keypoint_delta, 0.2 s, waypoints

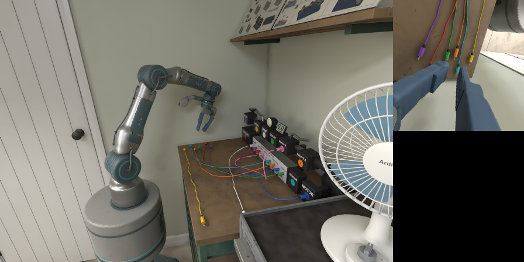R -14 432 1188, -36 93 -1, -93 -36 -6, 19. Base. Camera 568, -3 35 94, 100 7 0

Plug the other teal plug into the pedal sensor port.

R469543533496499500497499495
